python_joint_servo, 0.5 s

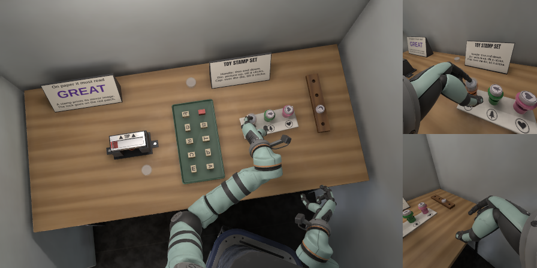R joints 8 5 -51 123 -5 -104 139, 378 -3 936, 50 50 -71, 70 -71 0, 32, tips 13 9 104, 12 70 106, 6 37 62. L joints 22 17 -27 98 8 -102 152, 535 213 880, 61 -16 -78, -26 -97 -1, 26, tips 12 -12 105, 12 -65 105, 5 -37 62. Torso joints 312. Base. Camera 173 244 2205, 20 9 -98, 35 -94 -2
right.servo_j([0.140, 0.095, -0.892, 2.140, -0.091, -1.813, 2.432])
right.gripper.move(0.032)
right.move_thumb(0.013, 0.009, 0.104)
right.move_index(0.012, 0.070, 0.106)
right.move_middle(0.006, 0.037, 0.062)
left.servo_j([0.382, 0.299, -0.475, 1.706, 0.134, -1.785, 2.647])
left.gripper.move(0.026)
left.move_thumb(0.012, -0.012, 0.105)
left.move_index(0.012, -0.065, 0.105)
left.move_middle(0.005, -0.037, 0.062)
torso.move(0.312)
base.move(0.000, 0.000, 0.000)

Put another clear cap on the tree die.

right.servo_j([0.140, 0.095, -0.892, 2.139, -0.091, -1.812, 2.433])
right.move_index(0.013, 0.070, 0.106)
left.servo_j([0.347, 0.288, -0.421, 1.835, 0.187, -1.883, 2.603])
left.gripper.move(0.027)
left.move_index(0.012, -0.067, 0.105)
